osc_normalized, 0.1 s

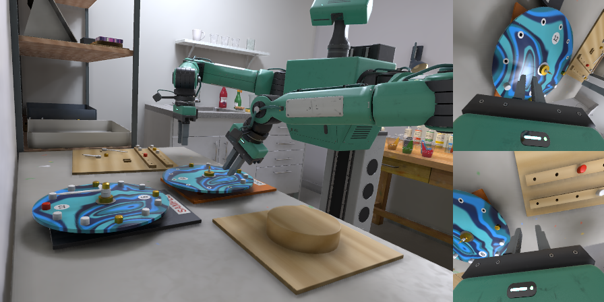R 544 -186 105, -1 1 -100, -8 -100 0, 29. L 513 82 75, 15 -52 -84, 21 -82 54, 13. Base. Camera 962 800 292, -51 -84 -19, -86 50 8

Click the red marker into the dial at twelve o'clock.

[0.074, -0.131, 0.004, 0.000, 0.000, 0.000, 0.46, -0.020, -0.034, -0.003, 0.074, -0.090, -0.003, 0.77, 0.000, 0.000, 0.000]
